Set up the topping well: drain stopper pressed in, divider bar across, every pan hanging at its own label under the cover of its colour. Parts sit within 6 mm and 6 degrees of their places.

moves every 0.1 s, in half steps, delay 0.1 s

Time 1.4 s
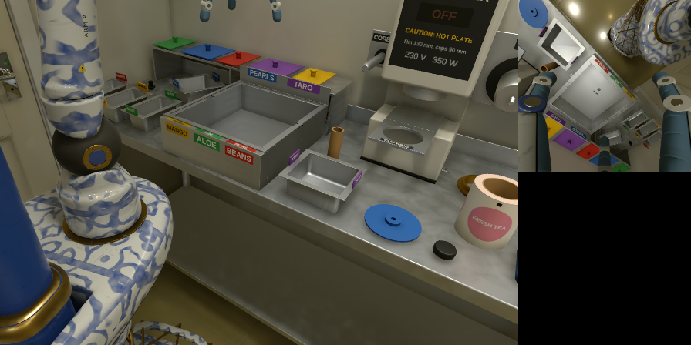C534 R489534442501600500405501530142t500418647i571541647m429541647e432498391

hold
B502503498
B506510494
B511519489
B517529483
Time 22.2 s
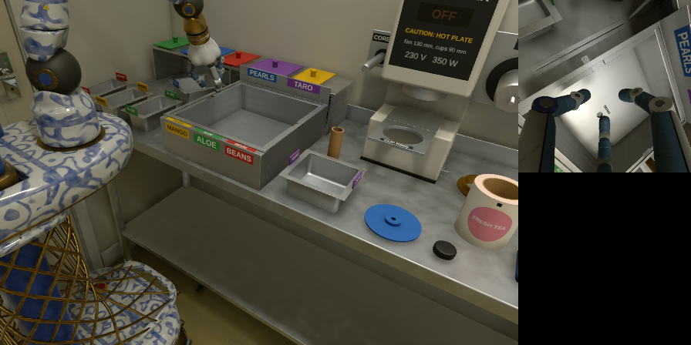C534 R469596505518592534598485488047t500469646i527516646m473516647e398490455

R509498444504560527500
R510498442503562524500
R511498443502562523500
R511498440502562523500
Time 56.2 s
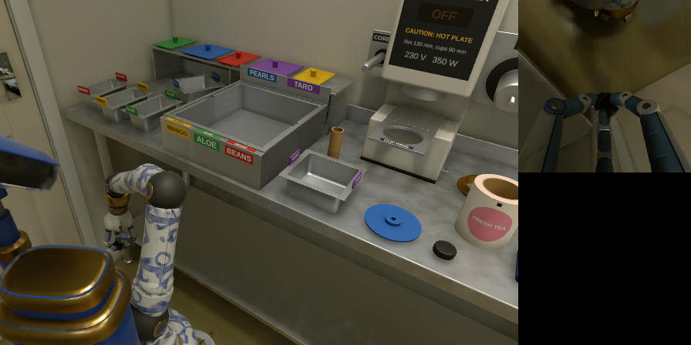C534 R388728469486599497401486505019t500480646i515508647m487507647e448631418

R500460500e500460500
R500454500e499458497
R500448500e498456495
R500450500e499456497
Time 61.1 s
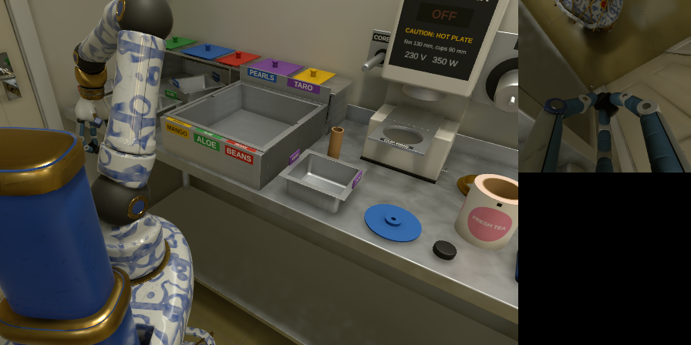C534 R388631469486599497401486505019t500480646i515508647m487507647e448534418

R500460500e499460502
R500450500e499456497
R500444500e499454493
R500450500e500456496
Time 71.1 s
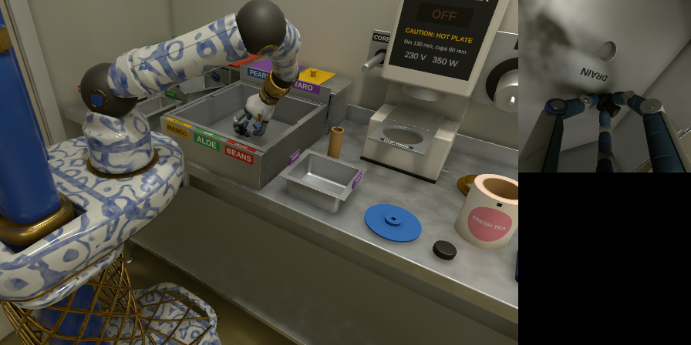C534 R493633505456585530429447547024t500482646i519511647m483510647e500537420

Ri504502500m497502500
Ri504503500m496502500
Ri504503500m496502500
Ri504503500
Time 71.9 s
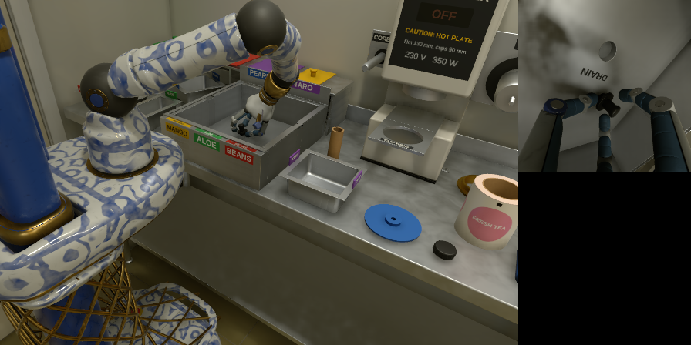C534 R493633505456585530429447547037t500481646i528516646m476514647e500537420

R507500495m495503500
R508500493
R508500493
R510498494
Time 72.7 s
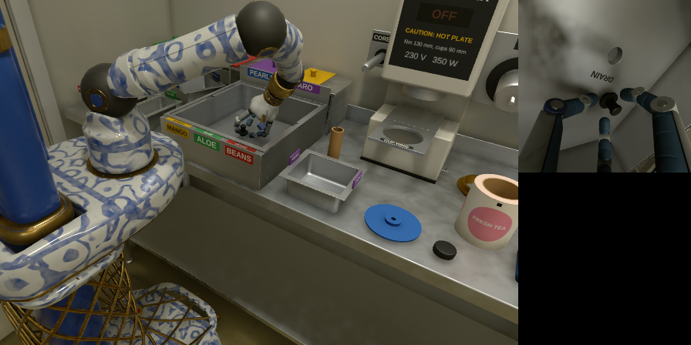C534 R496632502456585530429447547042t500481646i529517646m470517647e500537418

R500470500
R499466502
R499466502
R497470501
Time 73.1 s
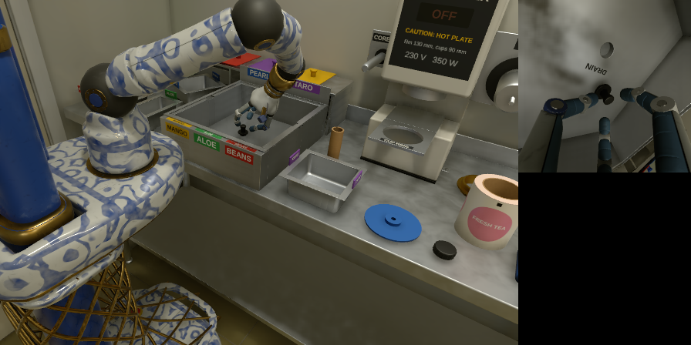C534 R496626502457585530429447547042t500481646i529517646m470517647e498534417

R497476501
hold
R500496500
hold
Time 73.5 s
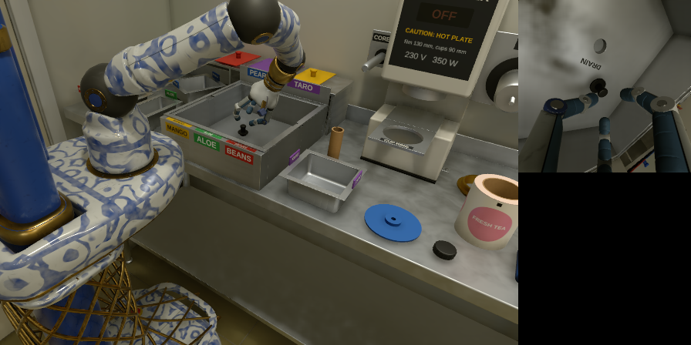C534 R495622503456585530429447547042t500481646i529517646m470517647e497531417

hold
R499498502496500495500t500489501i497498500m503498500
R496498503492500489500t500487501i498499500m502499500
R494496504489500483500
R491496504486500479500t500495500
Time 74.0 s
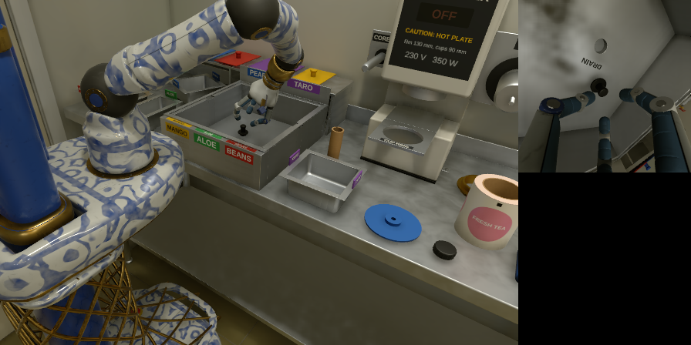C534 R495622503460587527427451548045t500473647i528516646m472516647e496529418

R490496506482498475500
R489496508480498474500
R489494508481500472500
R490494506481500472500
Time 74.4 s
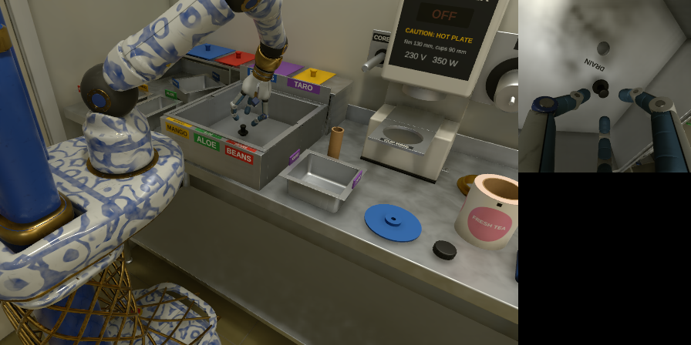C534 R494621504475596516420471553048t500468647i527516646m472516647e488518428

R491496504482500473500
R493496505485500477500
R495496504489500483500
R496498503492498489500
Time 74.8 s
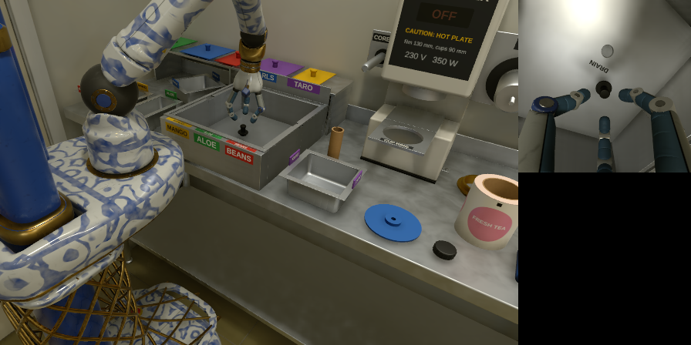C534 R493620505494600504417493555048t500468647i527516646m472516647e479510438

R497498501496498494500
hold
hold
hold
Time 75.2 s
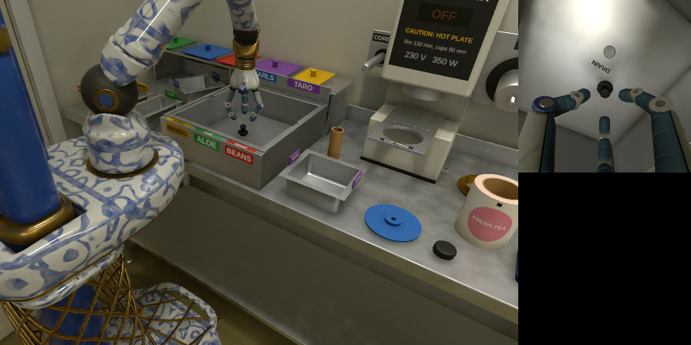C534 R492620505500600500416500555048t500468647i527516646m472516647e477509441

hold
hold
R500502500
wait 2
R498500499
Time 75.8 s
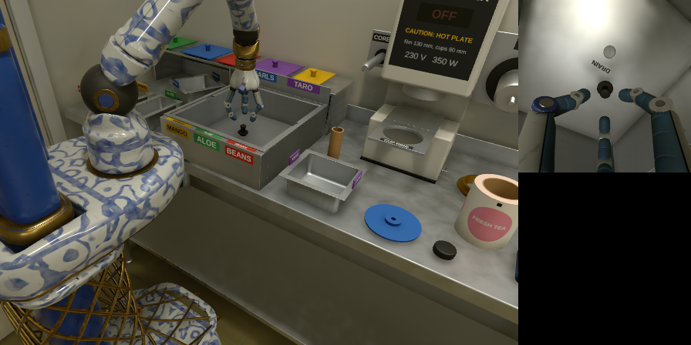C534 R492620505500600500416500555048t500468647i527516646m472516647e477509441

hold
hold
R500512500498502499500t500505500i496498500m504498500
R500524500
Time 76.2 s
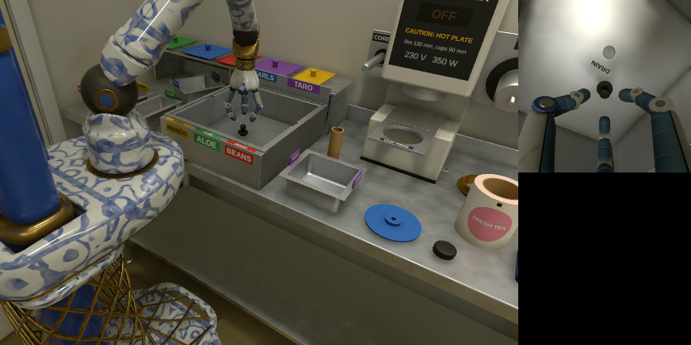C534 R492620505500600500416500555048t500468647i527516646m472516647e477509441

R500534500t500505500i496498500m504498500
R500538500t500505500i496497500m504497500
R498534499t500505500m504497500
R500524500t500505500i496497500m504497500
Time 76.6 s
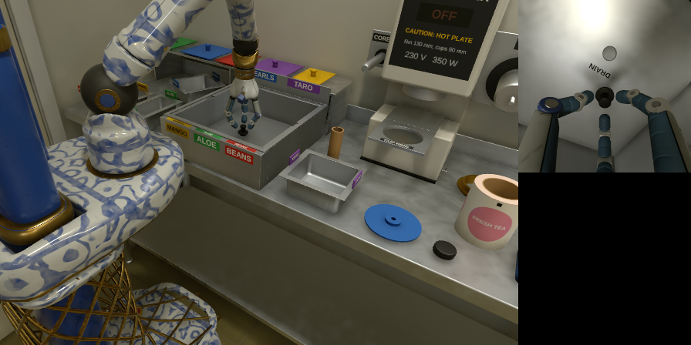C534 R492628505500600500417500555036t500475647i523513646m477513647e479512444

R500514500t500505500i496498500m504498500
R500504500t500505500i496498500m505498500
Rt500505500i496498500m505498500
Rt500505500i496498500m505498500
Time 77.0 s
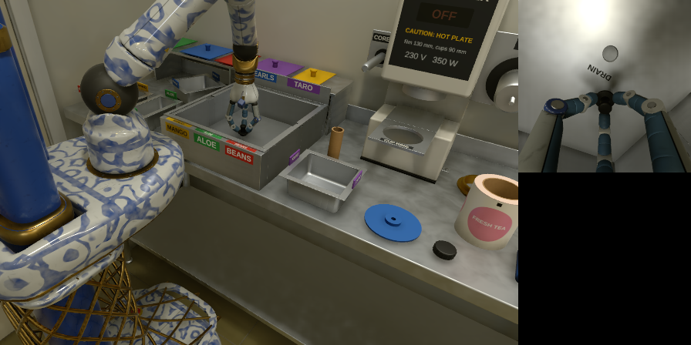C534 R492630505500600500417500555025t500481647i518511646m482511647e480513446

Rt500505500i496498500m504497500
Rt500505500i496498500m504497500
Rt500505500i496497500m504497500
Rt500501500i496497500m501499500
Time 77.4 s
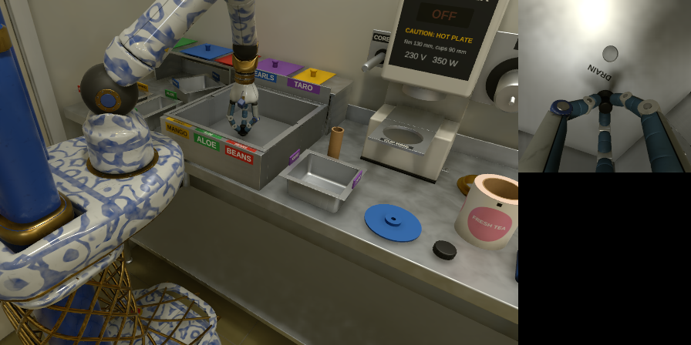C534 R492630505500600500417500555016t500486647i515509647m486508647e480513446

Rt500505497i494496497m507496496
Rt500513492i485491490m517490489
Rt500520488i477487483m525486482
Rt500520488i476487482m526485481
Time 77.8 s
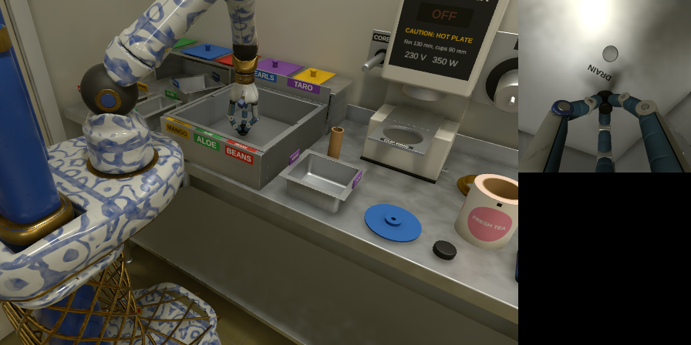C534 R492630505500600500417500555011t500488646i512507646m488507646e480513446

Ri477487484m525485482
hold
R500496500
R499482497
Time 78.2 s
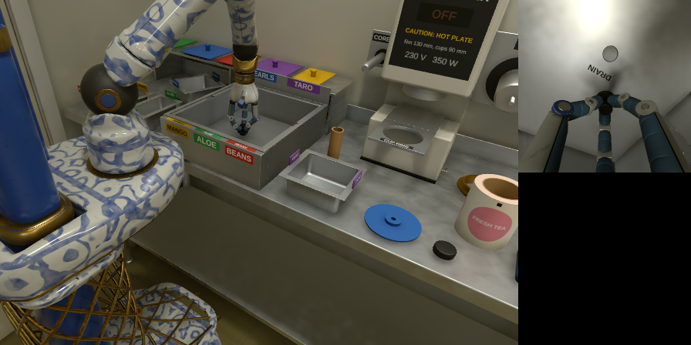C534 R492630505500600500417500555010t500489645i512507645m488507646e480513446

R498466495
R494464477e486478470
R492470458
R491482444
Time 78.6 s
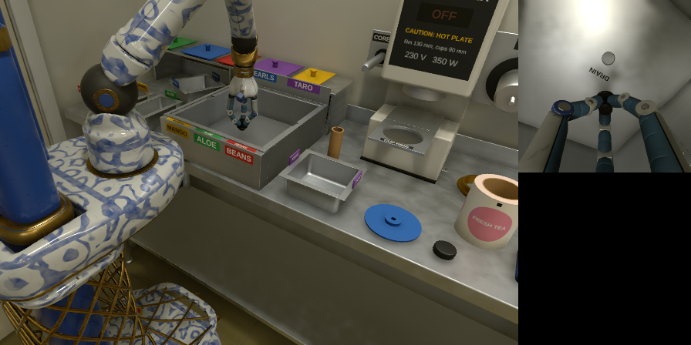C534 R491624501500600500417500555010t500489645i512507645m488507646e478510442

R488494440
R489500447
R492498458
R496498478
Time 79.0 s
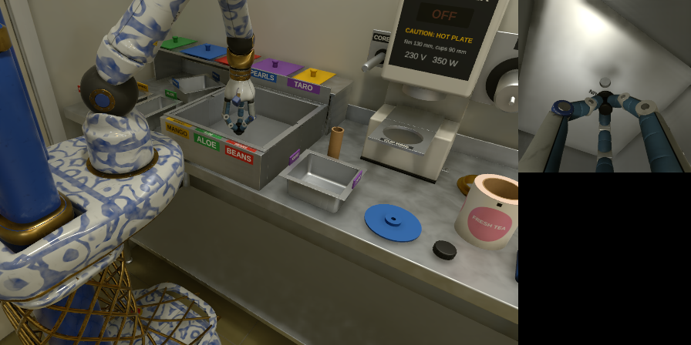C534 R489623490500600500417500555010t500489645i512507645m488507646e473504434

R497500492
hold
hold
R503516499i477489484m524484482
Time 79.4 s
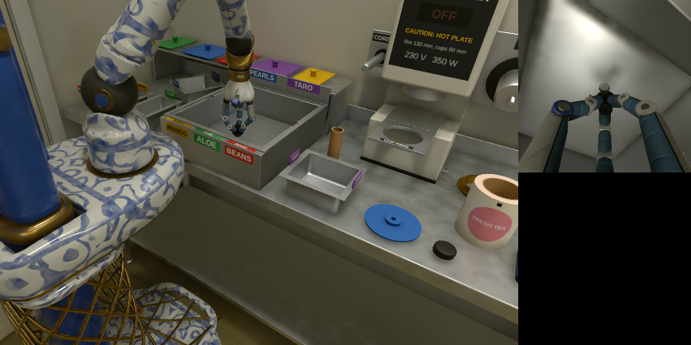C534 R489623488500600500417500555010t500489645i512507645m488507646e471503432

R503532499
R502538501
R502534501
R500528500
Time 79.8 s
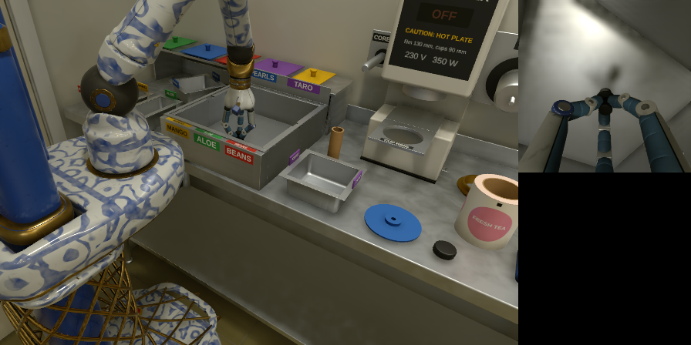C534 R489629488500600499417500555010t500489645i511507645m488507646e475506435

R501522498
R500518500
R500514500
R500514500
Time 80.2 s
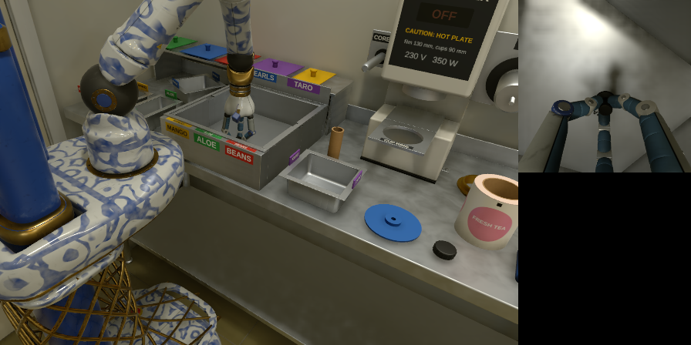C534 R489633488500600500417500555009t500489645i511507645m488506645e477508437

R500518500
R500518500i478486484m525486483
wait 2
R502510501
R502504501
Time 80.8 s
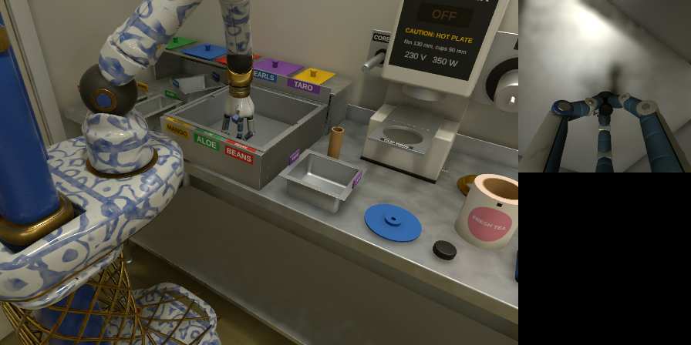C534 R489634488500600500417500555009t500489645i511507644m488507645e477508438

R500500500
R500496500
hold
hold
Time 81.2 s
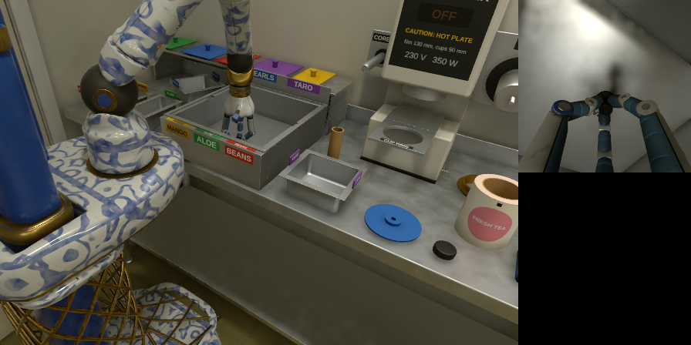C534 R489633488500600500417500555010t500489645i512507645m488507645e477508437

Rt500514492i482489489m519489488
R502500501t500505498i494496497m507496497
Rt500499500i501500500m499500500
Rt500499500i501500500m499501500
Rt500498500i501501500m499501500
R500500500t500498499i501501499m498501499
Rt500494500i503502500m496502500
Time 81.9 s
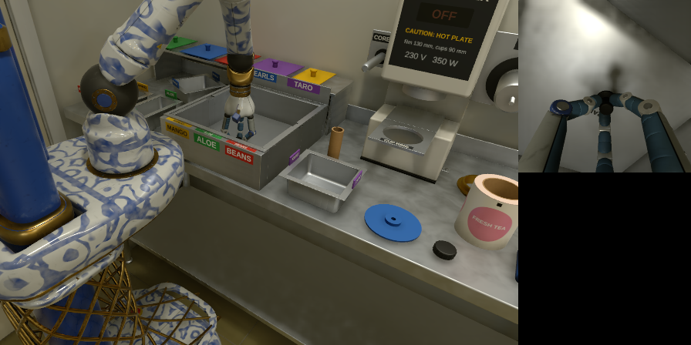C534 R489633488500600500417500555015t500487646i514509646m487508646e477508437

R500496500t500493500i505503500m495502500
R500480500t500494501i505503501m496502501
R500460500500502500500i502501501
R498444504500506500500t500498501
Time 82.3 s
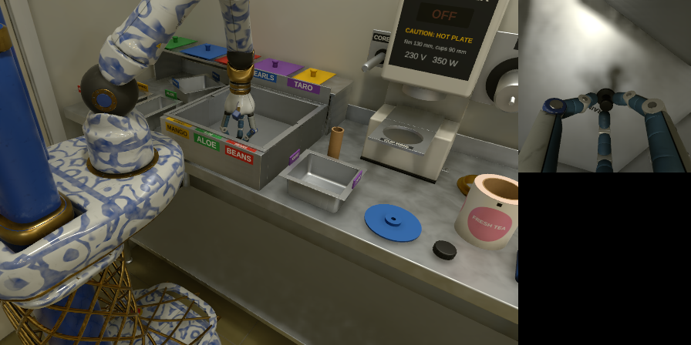C534 R489630488500600500417500555026t500480646i519511646m482510646e476507437

R495440511500512500500
R487448525498528499500e471480499
R483460538498546499500e475488518
R479468550498558499500e475490532
